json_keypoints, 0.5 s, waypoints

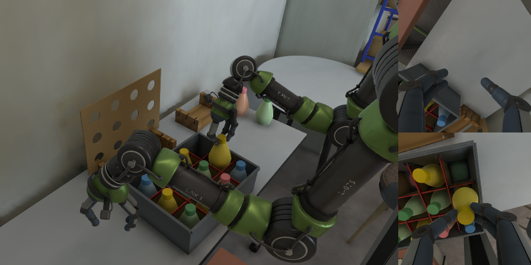R 472 -92 186, -3 -4 -100, -30 -95 5, 21, tips 0 -19 146, 12 18 146, -12 19 146. L 559 339 186, 0 0 -100, 87 49 0, 60, tips 0 39 146, 12 -38 147, -12 -38 146. Base. Camera 170 751 898, 32 -72 -62, -88 -47 8
{"right": {"points": [475.4, -86.9, 306.0, 478.3, -72.7, 185.2, 466.0, -111.3, 187.2], "thumb": [0.0, -18.8, 145.6], "index": [11.5, 18.1, 145.9], "middle": [-11.5, 19.4, 146.1]}, "left": {"points": [558.7, 339.6, 305.8, 593.4, 358.8, 185.7, 523.7, 320.1, 185.9], "thumb": [0.0, 38.8, 145.6], "index": [11.5, -38.2, 146.6], "middle": [-11.5, -37.9, 146.5]}, "base": [0.0, 0.0, 0.000]}

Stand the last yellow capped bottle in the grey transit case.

{"right": {"points": [473.9, -88.5, 247.6, 475.7, -79.8, 127.2, 467.9, -104.5, 128.1], "thumb": [0.0, -8.3, 142.1], "index": [11.5, 10.1, 143.0], "middle": [-11.5, 8.9, 142.5]}, "left": {"points": [558.4, 340.6, 305.4, 593.7, 359.3, 185.4, 523.6, 320.4, 185.5], "thumb": [0.0, 38.7, 145.6], "index": [11.5, -37.6, 147.2], "middle": [-11.5, -37.7, 147.1]}, "base": [-0.3, -0.7, 0.000]}
